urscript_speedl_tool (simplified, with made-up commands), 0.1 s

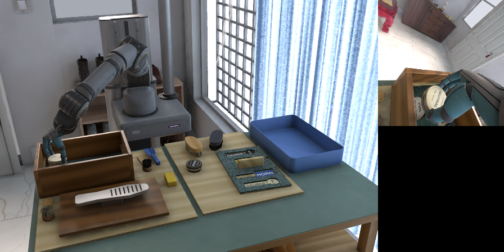R -422 550 1007, 0 100 0, -84 0 54, 46, tips 13 9 104, 18 68 105, 3 67 106. Base. Camera 659, -1 41 91, 100 3 0

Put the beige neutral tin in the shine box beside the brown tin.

speedl(in_tool([0.000, 0.000, 0.000, 0.00, -0.03, 0.01]), a=5)
rq_move(155)
set_thumb([0.000, 0.000, 0.000])
set_index([0.000, 0.000, 0.000])
set_middle([0.000, 0.000, 0.000])
set_base([0.000, 0.000, 0.00])
